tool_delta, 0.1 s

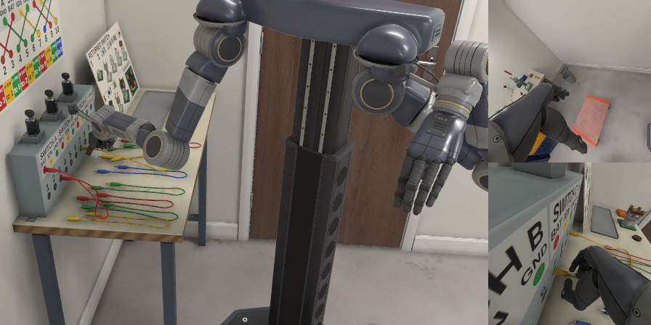R -464 846 1496, -43 90 5, 11 0 99, 6, tips 18 32 106, 18 62 108, 6 43 74, -10 40 65, -22 40 59. L 320 480 765, 0 100 0, 58 0 81, 96, tips 15 12 123, 21 -106 124, 4 -106 125, -13 -107 122, -28 -104 102. Base. Camera 885, 2 50 87, 100 -5 0

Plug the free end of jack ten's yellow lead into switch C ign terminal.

R497500498500500500499t500500500i500500500m500500500r500500500l501499501 L500500500500500500500 B500500500
